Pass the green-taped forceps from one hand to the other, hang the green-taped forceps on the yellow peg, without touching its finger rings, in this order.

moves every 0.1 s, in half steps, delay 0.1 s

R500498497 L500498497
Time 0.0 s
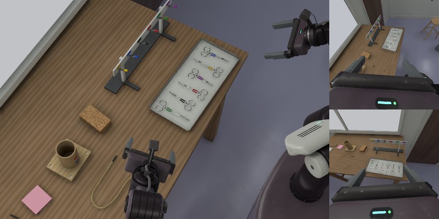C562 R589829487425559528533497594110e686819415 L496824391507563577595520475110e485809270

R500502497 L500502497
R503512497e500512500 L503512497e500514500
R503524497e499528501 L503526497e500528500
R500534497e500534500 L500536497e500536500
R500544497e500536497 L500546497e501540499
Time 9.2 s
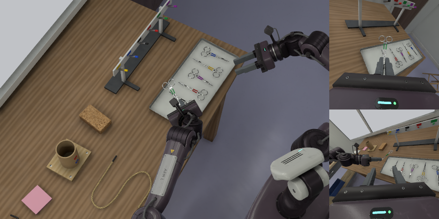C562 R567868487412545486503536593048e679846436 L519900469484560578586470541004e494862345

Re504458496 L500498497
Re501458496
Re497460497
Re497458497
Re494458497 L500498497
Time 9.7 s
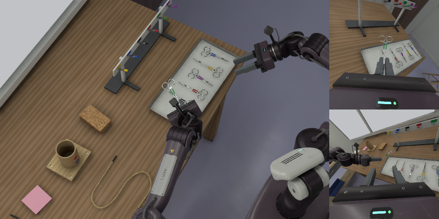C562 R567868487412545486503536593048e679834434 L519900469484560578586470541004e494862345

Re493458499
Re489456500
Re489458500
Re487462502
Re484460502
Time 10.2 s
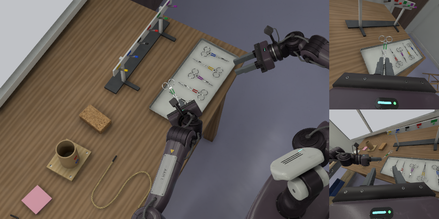C562 R567868486412545486503536593048e678822432 L519900469484560578586470541004e494862345

Re483462503
Re480460503
Re476458505
R493498496497498503488e476476516 L500492497503504497500
R476498496487490507500e481512540 L496478496511512488500
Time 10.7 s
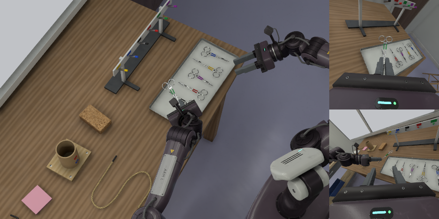C562 R567868487412545486503536593048e673810432 L519900469484560578586470541004e494862345

R460498498480484512500 L493468493518520484500
R455498498479484513500 L493464493521522481500
R455496498479484513500 L493462493521524481500
R456494497478484512500 L494462492521524481500
R457496495478484512500 L493462490521522481500
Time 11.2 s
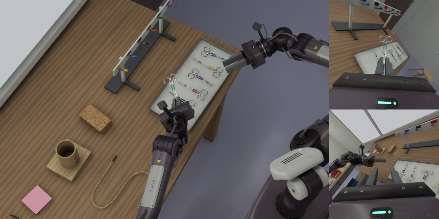C562 R557868487411532468487550585036e668819445 L517892468506549587586453520004e489864335

R458496498479484513500 L493460490519522480500
R458496498479484513500 L493460490519524480500
R458496498479484513500 L491460489521522481500
R458494498478484512500 L491462489521522481500
R459494499478484512500 L491460489519522483500
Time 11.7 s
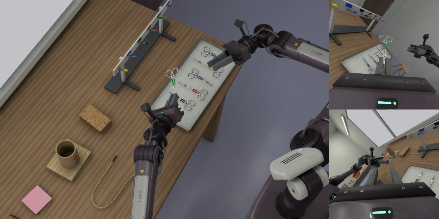C562 R545867487415513449468564569036e658836458 L515882466532528590577437492004e487867328

R459494499479484513500 L491460489519522483500
R460494498480484512500 L493460487519522483500
R463496492483488509500 L493464487519522483500
R463496481489492506500 L493466487515518484500
R463492472493496504500 L496472487512514487500
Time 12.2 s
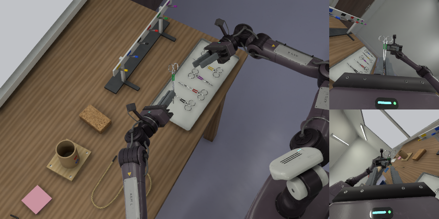C562 R533866487424493436452572550036e643851466 L512872464554504584561429465004e487869328

R468490472 L498478490513512490500
R480494478 L498484493510510493500
R491498489 L499490496
hold
R501498496
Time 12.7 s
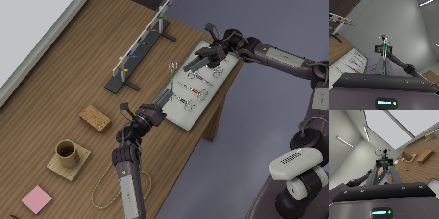C562 R526865482425489435449572547036e640853467 L510867462562492578551428453004e489869330

hold
hold
hold
R503496494
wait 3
R488494486501500501500
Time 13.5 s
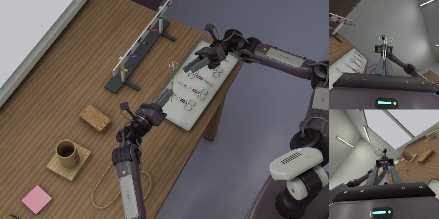C562 R526865482425489435449573547036e640853467 L511867462562493578551428453004e489869330

R473492474
R463490467503500500500
R461490463
R462490464
R468492470
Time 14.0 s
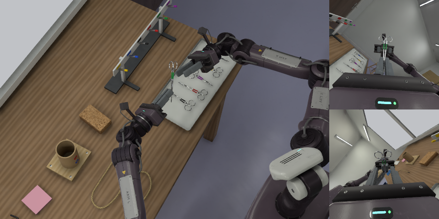C562 R518864475425490435449572547036e638853467 L510867462562493578551428453004e489869330

R475494474
R480496478
R486496483
R490496487
hold
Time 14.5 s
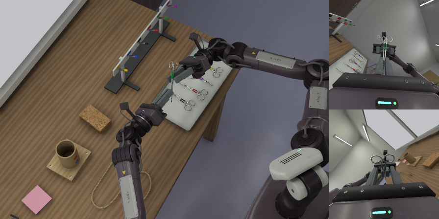C562 R511863469425490435449572548036e635853468 L511867463562493578551428453004e489869330

hold
R501498496500500500464
hold
hold
hold
hold
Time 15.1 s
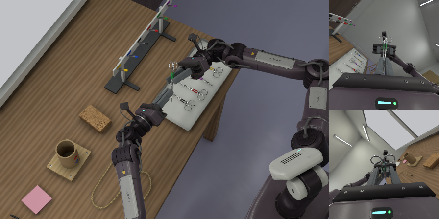C562 R510862469425490435449572548024e634854468 L511867462562493578551428453004e489869330

hold
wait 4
L500498497500500500525
hold
hold
hold
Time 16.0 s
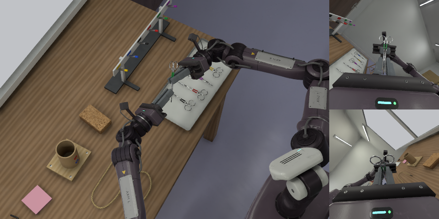C562 R510862469425490435449572548009e634854468 L510867463562493578551428453017e489869330

hold
hold
R506500503 L496500487
R516502512501502499500 L484500473
R510506515504506496500 L469502457
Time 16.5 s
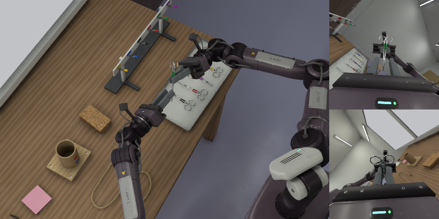C562 R511863470425490435449572548009e634854468 L509867461562493578551428453029e488869330

R493512510510514493500 L459502441
R477518506513520490500 L452504434
R470522508515524487500 L448504430500500500500
R471526510518526484500 L451504433
R469526512518526484500 L458504440
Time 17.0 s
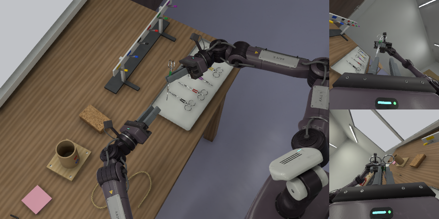C562 R507868473415504448465570562009e637851468 L497869445561493579551428453029e484869316

R469528512517526483500 L466502451
R471528510517528483500 L474502464
R472526512518528484500 L484500476
R472526512518526484500 L493500487
R472526512518526484500
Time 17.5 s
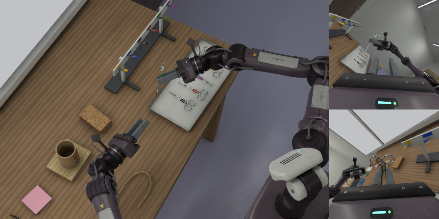C562 R498876478407524473494561579009e637849468 L489869435562493578551428453029e483868307

R473524513517528486500e476494508
R472524512515526484500e470496508
R472522512518526484500
R475526512518528484500
R475526512518528484500
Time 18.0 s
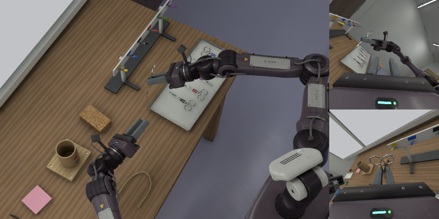C562 R490884482409541502523546586009e630848470 L489870435562493578551428453029e483868307

R476524513517526483500
R476522513515526484500
R472522515514522488500
R462526519511516491500
R461526523
